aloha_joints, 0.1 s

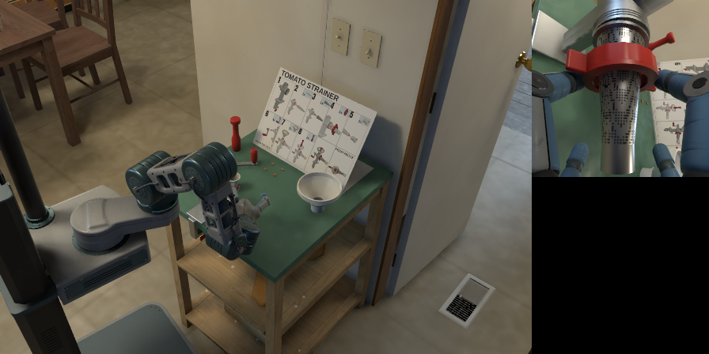R joints 20 57 47 132 -57 40 -40, 459 -89 885, 47 77 -42, 88 -39 27, 118, tips 0 -63 157, 63 0 159, 0 74 157, -74 0 158. Torso joints 586. Base. Camera -181 -1088 2031, 45 61 -66, 81 -59 0
[0.349, 0.988, 0.828, 2.304, -0.989, 0.705, -0.697, 0.74, 0.000, -0.063, 0.157, 0.063, 0.000, 0.159, 0.000, 0.074, 0.157, -0.074, 0.000, 0.158, 0.586, 0.000, 0.000, 0.000]

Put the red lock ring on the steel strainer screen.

[0.328, 1.005, 0.804, 2.353, -0.969, 0.692, -0.724, 0.64, 0.000, -0.058, 0.157, 0.053, 0.001, 0.159, 0.000, 0.074, 0.157, -0.074, 0.000, 0.158, 0.585, 0.000, 0.000, 0.000]
